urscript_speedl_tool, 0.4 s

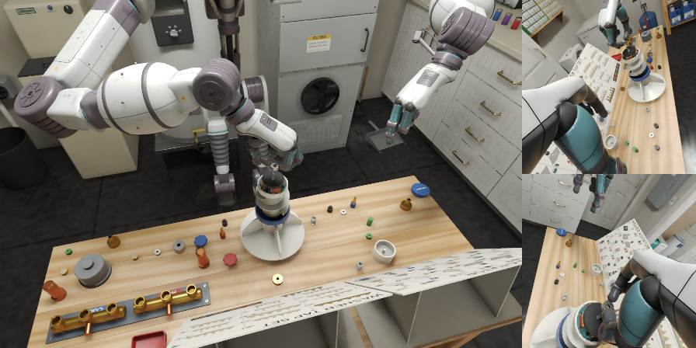R 27 532 538, 0 100 0, 96 0 -29, 5, tips 25 39 134, 27 73 136, 9 55 79. L 359 504 651, 0 100 0, 71 0 71, 56, tips 21 -6 153, 21 -110 155, 9 -54 92. Camera 835, -1 72 70, 100 2 0

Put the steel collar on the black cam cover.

speedl(in_tool([-0.005, -0.007, 0.017, -0.04, 0.00, 0.00]), a=5) # right
rq_move(255) # right
set_thumb([0.000, 0.000, 0.000]) # right
set_index([0.000, 0.000, 0.000]) # right
set_middle([0.000, 0.000, 0.000]) # right
speedl(in_tool([0.000, 0.000, 0.000, 0.00, 0.00, 0.00]), a=5) # left
rq_move(135) # left
set_thumb([0.000, 0.000, 0.000]) # left
set_index([0.000, 0.000, 0.000]) # left
set_middle([0.000, 0.000, 0.000]) # left
